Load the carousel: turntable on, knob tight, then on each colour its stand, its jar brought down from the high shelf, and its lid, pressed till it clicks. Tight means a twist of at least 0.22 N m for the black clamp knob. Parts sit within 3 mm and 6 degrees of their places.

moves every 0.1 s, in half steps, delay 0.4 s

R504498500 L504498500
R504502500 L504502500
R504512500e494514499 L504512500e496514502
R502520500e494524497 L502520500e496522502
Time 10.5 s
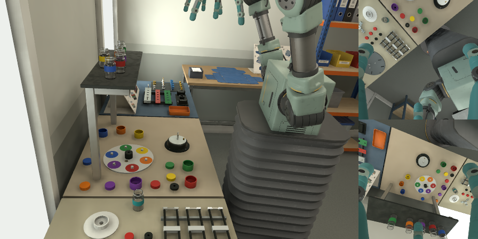C526 R527516560500600500490500401142t500418647i571541647m429541647e585495575 L529516471500600500510500599142t500582647i571459647m429459647e573494430

R502520500e493524495 L502518500e497524506
Le497514506
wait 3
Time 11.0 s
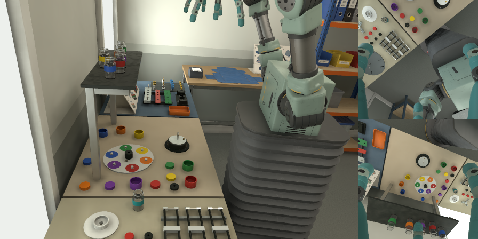C526 R527519560500600500490500401142t500418647i571541647m429541647e584498575 L529518471500600500510500599142t500582647i571459647m429459647e573496430

hold
hold
B500500501
B501497509
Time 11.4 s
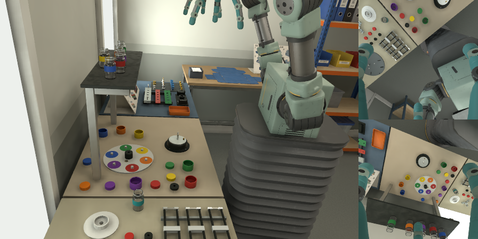C526 R527519560500600500490500401142t500418647i571541647m429541647e585499575 L529519471500600500510500599142t500582647i571459647m429459647e573497430

R504498498 B502492524
B503486541
L502498504 B505482554
B506478564
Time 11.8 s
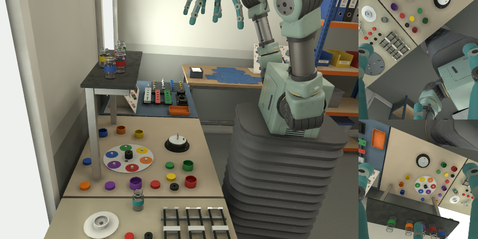C526 R527519559500600500490500400142t500418647i571541647m429541647e584499575 L529519471500600500510500600142t500582647i571459647m429459647e573497430

B507476571
B507475573
B507476571
B506479565
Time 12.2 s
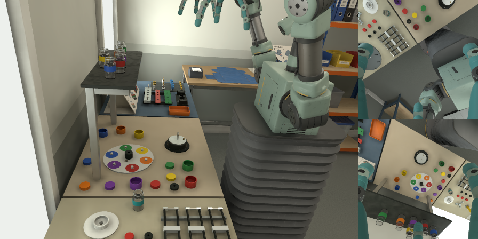C526 R518519551500600500505500400142t500418647i571541647m429541647e572499576 L533519464500600500495500600142t500582647i571459647m429459647e582497431

B505482555
B504486541
B502491526
hold
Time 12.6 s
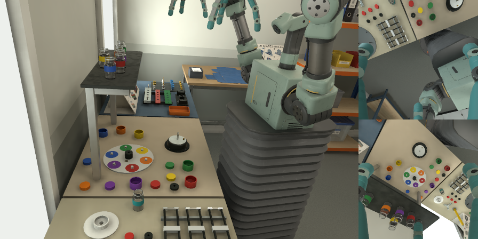C526 R505520539500600500527500404142t500418647i571541647m429541647e555499574 L540519457500600500473500596142t500582647i571459647m429459647e594497434

hold
hold
hold
hold
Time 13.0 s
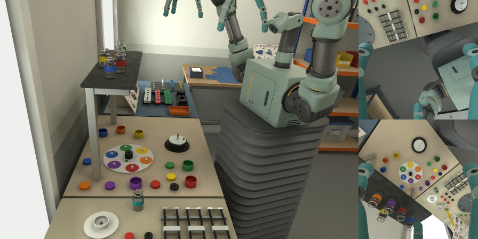C526 R502520534500600500533500406142t500418647i571541647m429541647e548498572 L542519455500600500467500594142t500582647i571459647m429459647e599497436

hold
hold
hold
hold
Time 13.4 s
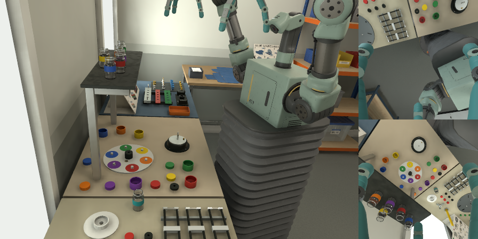C526 R503519534500600500533500406142t500418647i571541647m429541647e548498572 L543519455500600500467500594142t500582647i571459647m429459647e599497436

hold
E488502
E462505
E430509
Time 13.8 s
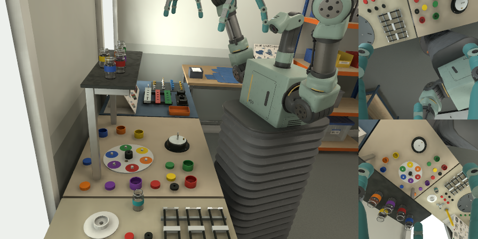C526 R502519534500600500533500406142t500418647i571541647m429541647e548498572 L542519455500600500467500594142t500582647i571459647m429459647e599497436

E409512
E408512
E430509
hold
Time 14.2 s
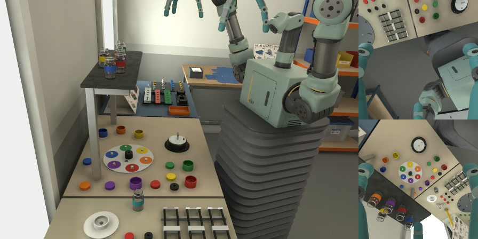C526 R503519534500600500533500406142t500418647i571541647m429541647e548498572 L542519455500600500467500594142t500582647i571459647m429459647e599497436

hold
hold
hold
hold
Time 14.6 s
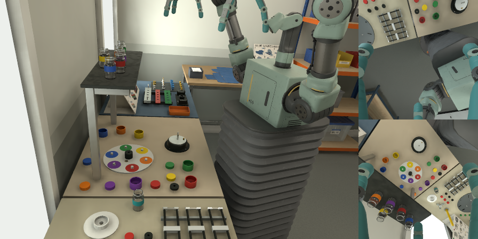C526 R503519534500600500533500406142t500418647i571541647m429541647e548498572 L542519455500600500467500594142t500582647i571459647m429459647e599497436

hold
R502502502t500501500i499500500m501500500 L504500499t500499500i499501500m501501500
R502518502500494500500t500509500i492496500m508496500 L509514489t500491500i492505500m508505500
R500540502500488500500t500512500i490494500m510494500 L513530476t500488500i490506500m510506500
R497574505500478500500t500511500i491494500m509494500 L520558457t500489500i490505500m510505500
R495600505500470500500t500508499i491495499m509495499 L527578444t500492500i491505500m509505500
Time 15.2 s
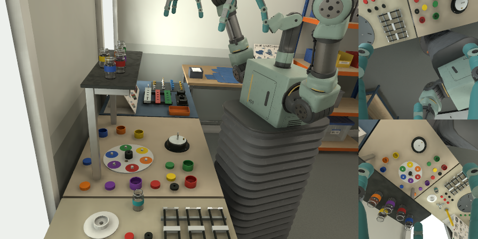C526 R503519534500600500533500406142t500418647i571541647m429541647e548499572 L542519455500600500467500594142t500582647i571459647m429459647e599497436

R495620507500462500500t500506500i491495500m509495500 L531596433t500494500i490505500m510505500
R497628506500458500500t500505500i491495500m509495500 L533604429500500498500t500495500i490506500m510506500
R499632506500456498500t500506500i490494500m510494500 L534608427t500495500i490506500m509506500
R501632506500454498500t500507500i491494500m509494500 L536610428t500493500i491505500m509505500
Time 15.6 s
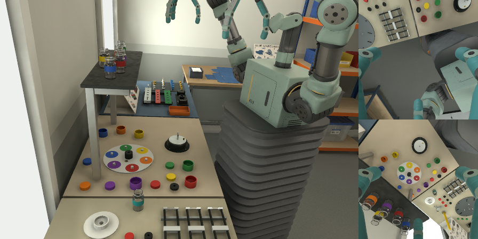C526 R502530535500600501542500409120t500432647i559534647m441534647e540504582 L545526449500600500467500594121t500569647i559466647m441466647e601502424

R501634508500454498500t500508500i496498500m504498500 L537610430t500492500i496502500m504502500
R501632508500454498500t500508500i496498500m504498500 L537610430t500492500i497502500m504502500
R501632508500454498500t500508500i498499500m502499500 L537610430t500492500i498501500
R501632506500454498500t500501500i491495499m509495499 L537612430t500498500i491505499m509505499
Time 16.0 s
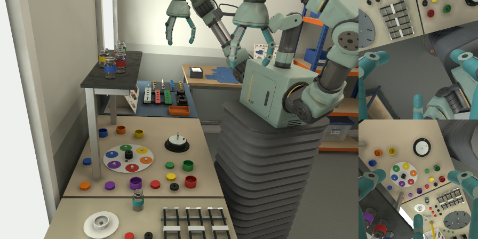C526 R501551535501600501563500422098t500439647i548527647m452527647e529517595 L550544437501600500467500594098t500562647i547473647m452473647e605513405

R501632506498454500500t500499500i499499500m501499500 L535612433t500501500i499501500m501501500
R503632506498454500500t500501500i497498500m503498500 L535612433t500501500i499501500m501500500
R503632508498454500500t500503500i503502500m497502500 L535612433t500497499i503498500m497498500
R503632508498454500500 L537610434i502499500m498499500
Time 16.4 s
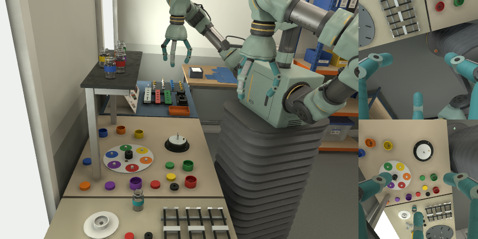C526 R500573537501600502581500441086t500448647i543525647m457525647e520529601 L555563426501600500467500594086t500553647i543475647m457475647e611527391

R503634508498454500500 L537612434t500497500
R503634508498454500500 L536610436500500502500
R503636508498456500500 L532602441
R503634508498460500500 L527588450
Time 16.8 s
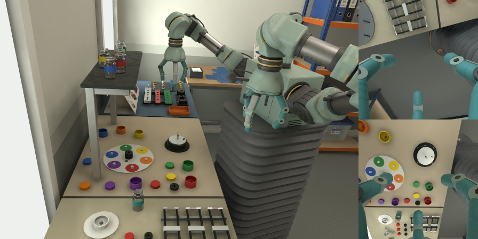C526 R500595537501600501593500464084t500449647i543525646m457525646e515542605 L560581414501600500467500594084t500552646i543475647m457475647e619542381

R503624508498466502500 L521566463
R503608508498474502500e484554502 L517546473
R501582508498482502500 L510524486
R503556506498488500500
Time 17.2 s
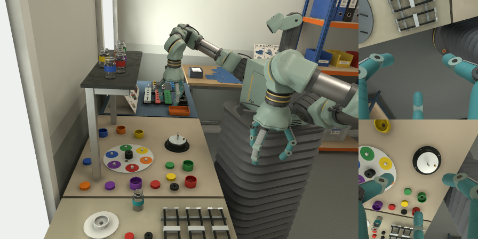C526 R500618538501600501599499489085t500449647i543525646m457525646e510554607 L566599404500600501467499594084t500550647i544475647m456475647e628556376

R503532504
R503514504 L502498502
hold
hold
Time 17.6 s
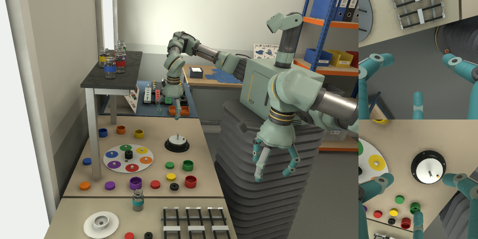C526 R500633539500600500600500501085t500449647i543525646m457525646e508562608 L567605401500600501467500594084t500550647i544475647m456475647e631561375

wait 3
R502496502 L503494504
hold
R503496504
R503496504
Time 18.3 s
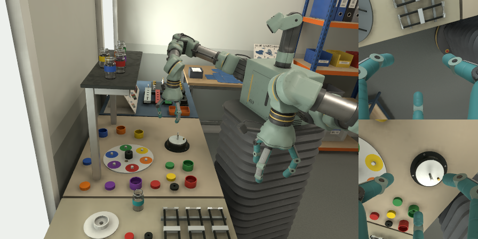C526 R500635539500600500600500502085t500449647i543525646m457525646e508563608 L567605401500600500467500594084t500550647i544475647m456475647e631561375

hold
hold
R489508491t500504500i496498500m504498500
R473520478500500502500t500507500i495497500m505497500
R448540461501500504500t500506499i492495499m508495499
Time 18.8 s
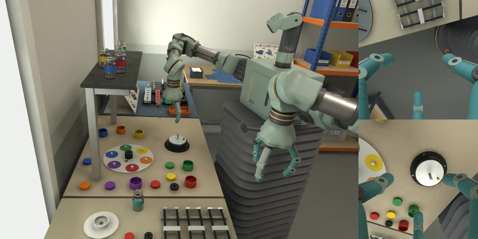C526 R500635539500600500600500502085t500449647i543525646m457525646e508563608 L568605401500600500467500594084t500550647i544475647m456475647e631560375

R430554447501500506500t500502500i498498500m502498500
R415564437t500505500i496497500m504497500
R409568430499500506500t500503500i496498500m504498500
R405568428t500513498i484491497m516491497
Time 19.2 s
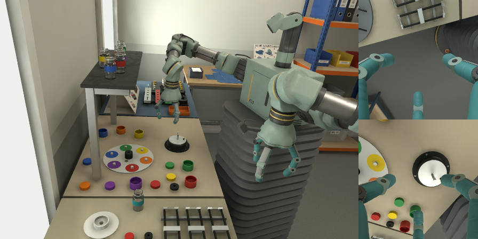C526 R497638536500600500600500502075t500455647i539523646m461523646e506564605 L568605401500600500467500594084t500550647i544475647m456475647e631560375

R403566429t500503500i497498500m503498500
R397558429500500502500t500511498i488493497m512493497
R395550428500500500500t500496501i506504502m493504502
R400538433500500498500
